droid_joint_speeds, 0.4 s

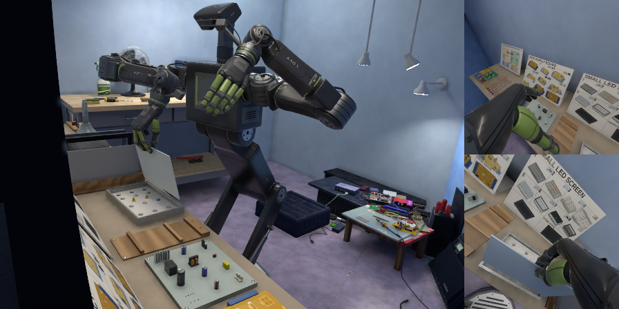R joints 97 10 -93 108 71 -94 108, 404 42 196, -18 3 -98, 97 -17 -19, 0, tips 15 41 125, 23 53 126, 7 53 124, -10 43 56, -22 42 51. L joints 65 76 -25 126 72 -94 91, 438 329 387, 35 -42 -84, -76 -65 1, 96, tips 15 12 123, 21 -106 124, 4 -106 125, -13 -107 122, -28 -104 102. Torso joints 409. Base. Camera 1064 946 513, -73 -62 -29, -66 75 5

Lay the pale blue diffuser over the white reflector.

[-0.11, 0.04, -0.07, 0.03, -0.14, 0.10, 0.02, 1.00, 0.000, 0.000, 0.000, 0.000, 0.000, 0.000, 0.000, 0.000, 0.000, 0.000, 0.000, 0.000, 0.000, 0.000, 0.000, 0.00, 0.00, 0.00, 0.00, 0.00, 0.00, 0.00, 0.00, 0.000, 0.000, 0.000, 0.000, 0.000, 0.000, 0.000, 0.000, 0.000, 0.000, 0.000, 0.000, 0.000, 0.000, 0.000, 0.000, 0.000, 0.000, 0.000]
